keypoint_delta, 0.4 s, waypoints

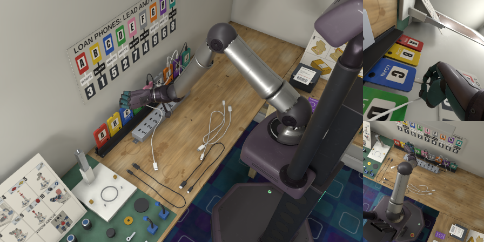R -252 992 968, -82 25 52, -56 -17 -81, 0, tips 17 40 105, 20 51 107, 7 44 65, -9 41 58, -21 40 53. Base. Camera 1168, 0 76 65, 100 0 0

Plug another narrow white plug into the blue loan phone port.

R501498499505502507496500494t500491502i497512500m500500509r500500507l500498505 B500500500
